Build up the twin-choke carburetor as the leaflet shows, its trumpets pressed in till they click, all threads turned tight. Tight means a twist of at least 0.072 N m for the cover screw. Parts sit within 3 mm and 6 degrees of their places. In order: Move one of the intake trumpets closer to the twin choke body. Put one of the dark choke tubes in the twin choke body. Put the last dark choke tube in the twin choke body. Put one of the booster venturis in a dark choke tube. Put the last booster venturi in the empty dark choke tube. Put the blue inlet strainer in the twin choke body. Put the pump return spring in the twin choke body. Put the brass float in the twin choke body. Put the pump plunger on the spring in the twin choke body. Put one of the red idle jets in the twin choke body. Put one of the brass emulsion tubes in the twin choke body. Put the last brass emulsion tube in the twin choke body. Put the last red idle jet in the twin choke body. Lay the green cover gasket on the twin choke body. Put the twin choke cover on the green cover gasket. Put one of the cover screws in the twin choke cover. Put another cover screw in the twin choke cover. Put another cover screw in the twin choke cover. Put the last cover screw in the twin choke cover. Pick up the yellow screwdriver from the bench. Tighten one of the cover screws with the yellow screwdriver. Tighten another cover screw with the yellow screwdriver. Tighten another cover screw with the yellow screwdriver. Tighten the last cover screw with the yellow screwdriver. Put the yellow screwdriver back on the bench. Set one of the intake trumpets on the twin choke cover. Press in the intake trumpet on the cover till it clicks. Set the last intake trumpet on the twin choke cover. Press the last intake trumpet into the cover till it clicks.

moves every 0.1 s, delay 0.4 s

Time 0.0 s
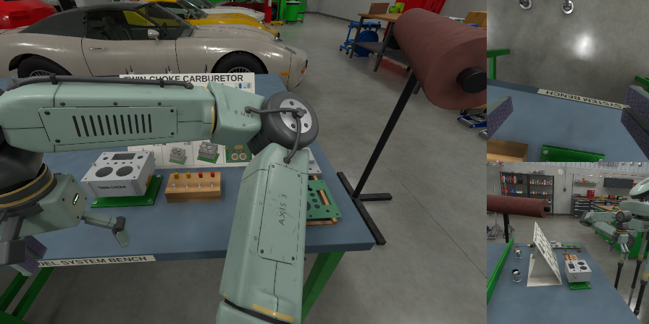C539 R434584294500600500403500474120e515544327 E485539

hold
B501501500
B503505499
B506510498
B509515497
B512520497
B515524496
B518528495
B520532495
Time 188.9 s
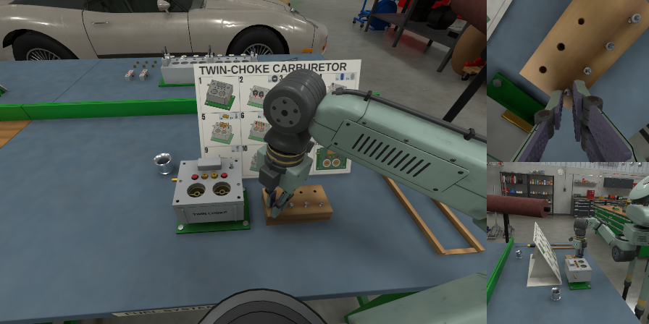C545 R517597316500600500571500429009e589553264 E513545

hold
R500496500
R500492500
hold
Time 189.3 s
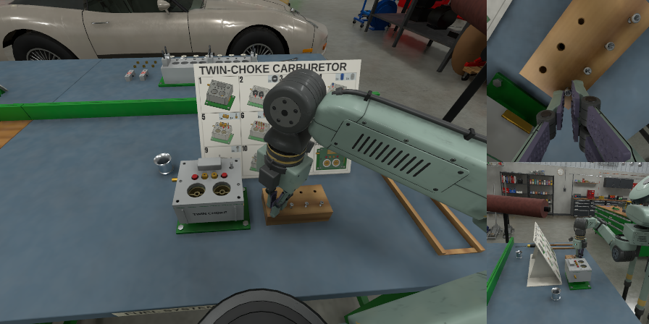C545 R517597316500600500571500429008e589553264 E513545

R500498500
hold
hold
R500493500500499500500e498494499
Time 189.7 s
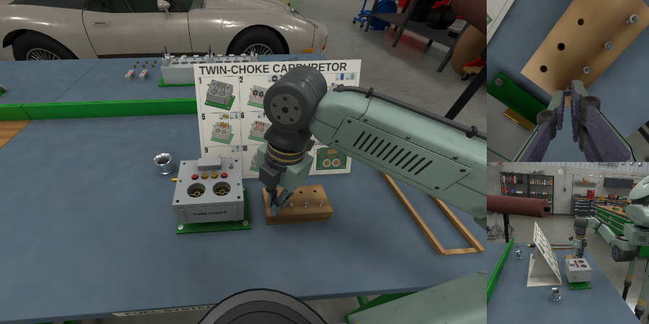C545 R517595316500600500571500429008e589552264 E513545

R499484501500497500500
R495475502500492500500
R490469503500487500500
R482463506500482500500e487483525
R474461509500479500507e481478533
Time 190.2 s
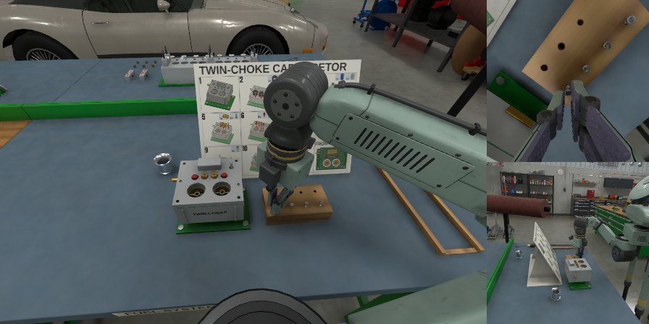C545 R517592316500600500571500430008e589550264 E513545

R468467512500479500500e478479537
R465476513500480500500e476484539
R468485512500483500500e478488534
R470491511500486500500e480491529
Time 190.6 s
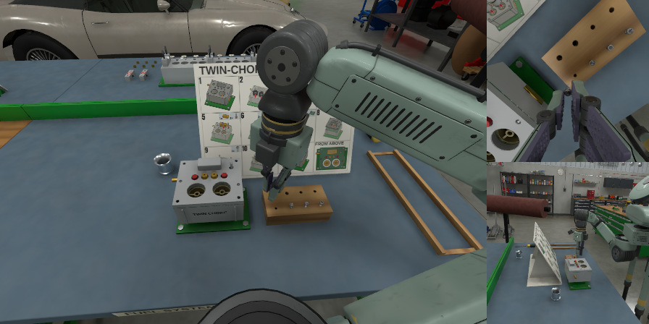C545 R512578318500600500585500447009e583544274 E513545

R472496510500487500500e481494527
R470498511500486500500e479496528
R464499513500484501500e474496531
R458500515501481501500e468496534
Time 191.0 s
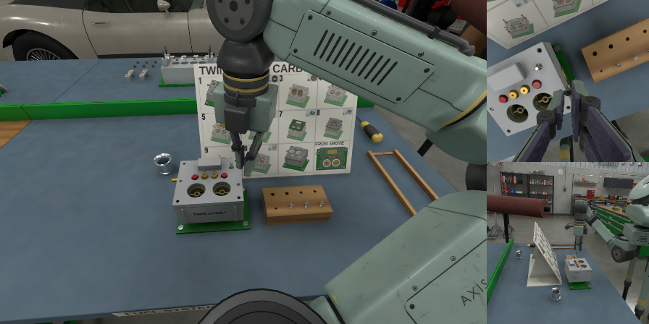C545 R499569323500600500595500469008e576539286 E513545

R456501515501480500500e465497535
R460504514501482500500e467500531
R469509511500485501500e476506524
R479514508500488501500e485508516
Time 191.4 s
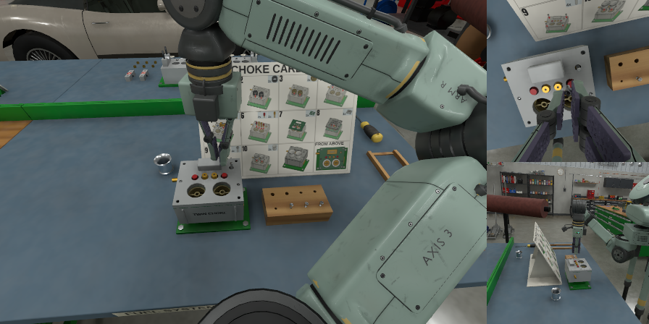C545 R486568328500600499599500490008e566536299 E513545

R489515505500492501500
R496512501501496501500
R500507500
R501502500500500500500
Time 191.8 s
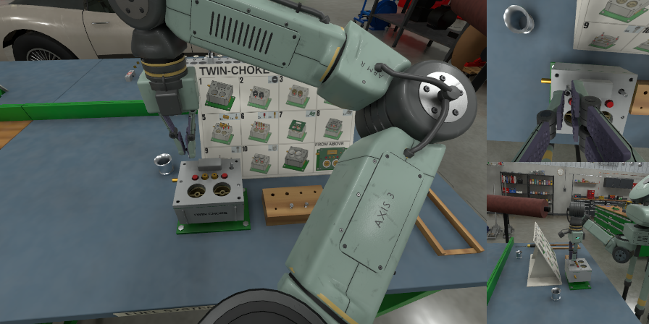C545 R468571334500600499598500519008e551537313 E513545

hold
hold
R500501499
R500502499
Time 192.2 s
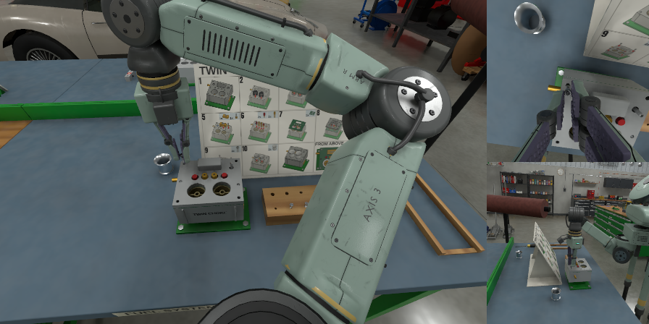C545 R466575334500600500597500525008e551539314 E513545

R500504499
R500505500
R500506500
R500507500
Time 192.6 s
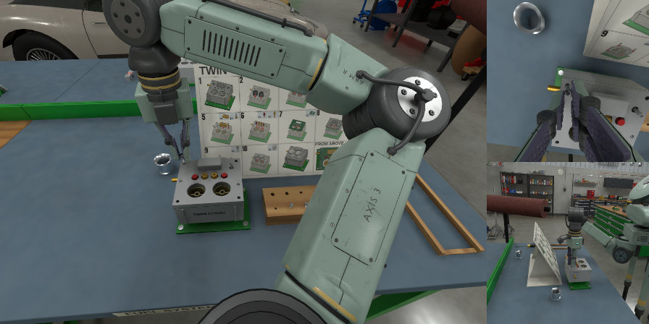C545 R466575334500600500597500524008e551539314 E513545

R500507500
R500507500
R500506500
R500505500
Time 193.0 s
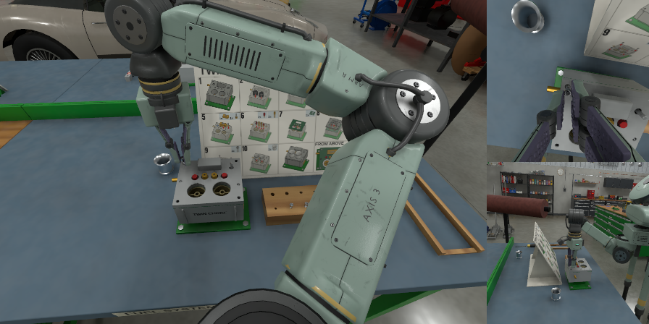C545 R466577334500600500597500524008e551540315 E513545

R500503500
hold
hold
R499502500500521500500e500487492
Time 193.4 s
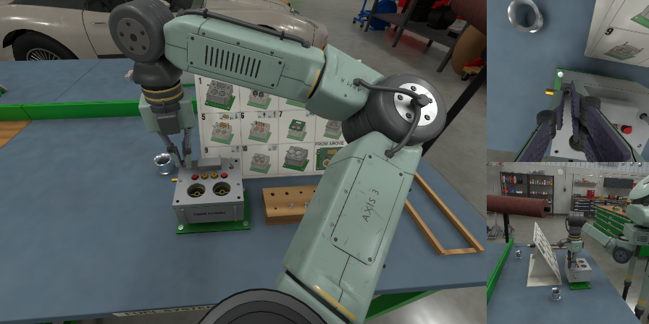C545 R466580334500600500597500524008e552542315 E513545

R497502500500543500500e499488494
R497501501500553500500e498492497
R497501501499553500500e497498501
R497501502500554500500e497503504
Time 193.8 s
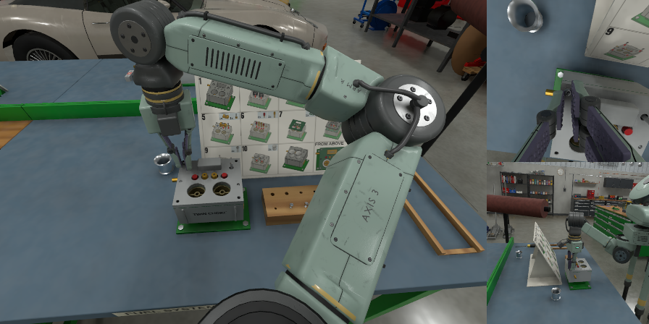C545 R466580334500600500599500514008e552540314 E513545

R498501502500554500500e497501502
R498501503500553500500e498499501
R499501503500553500500e498500502
R499501503500552500500e499498500
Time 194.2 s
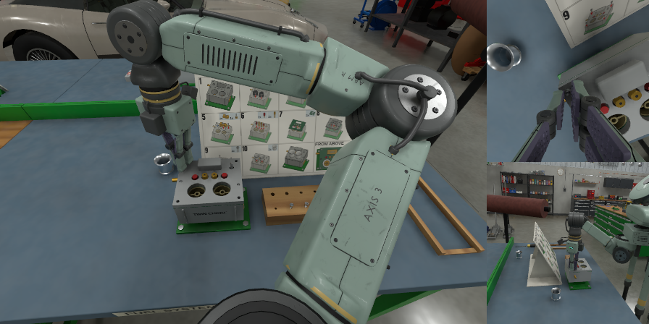C545 R465580334500600500586500448008e551538314 E513545

R500501503500553500500e499500500
R501501503500553500500e500499499
R501501503500552500500e500500500
R502501502500552500500e500505503
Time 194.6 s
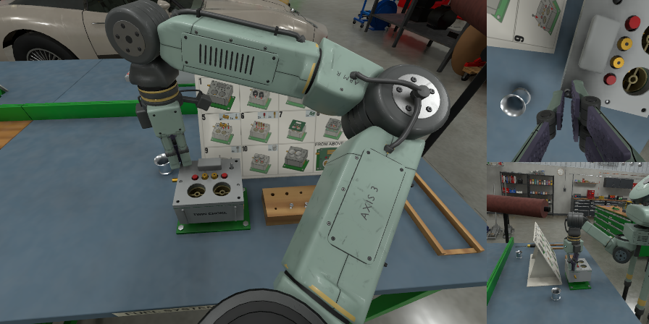C545 R464580336500600500515500401008e550538314 E513545

R502501502500552500500e501503501
R502501502500552500500e501500499
R503501501500553500500e502501499
R503501501500552500500e502499498
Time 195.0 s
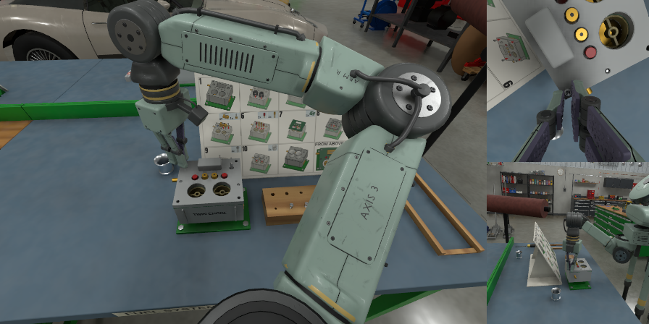C545 R464580337500600500441500419008e550539315 E513545

R503501500500553500500e502501499
R503501499500553500500e502500498
R503501499500554500500e502500498
R503501498500553500500e502501499
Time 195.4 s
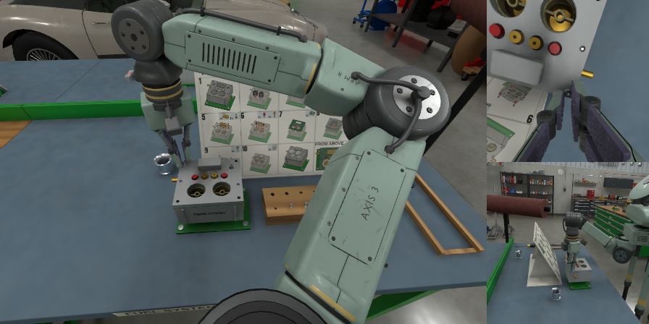C545 R465580337500600500401500483008e551538314 E513545

R502501498500552500500e502497497
R502501498499551500500e502497497
R501501497499549500500e501495496
R501501498500532500500
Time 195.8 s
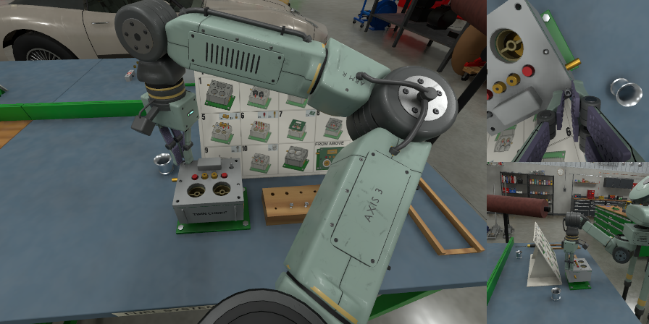C545 R467580337500600500414500550008e552538314 E513545

R500501499
hold
hold
R500501500500500500510
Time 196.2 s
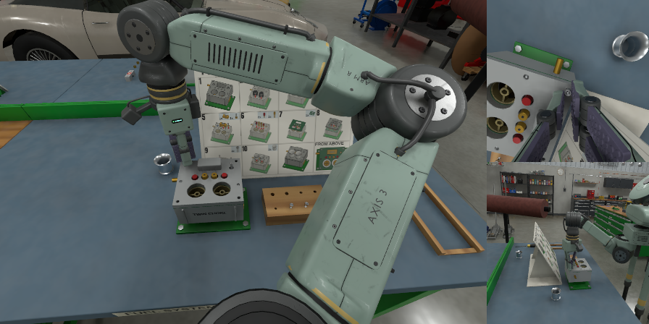C545 R467580336500600500468500595008e552537312 E513545

R500501500500500500506
hold
hold
R499495500
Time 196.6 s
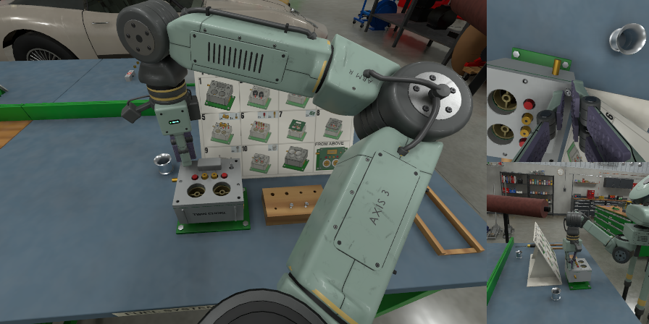C545 R467580336500600500472500596010e553536311 E513545

R500486500
R506481498500499500504
R516483496500498499500
R529487494500497500500
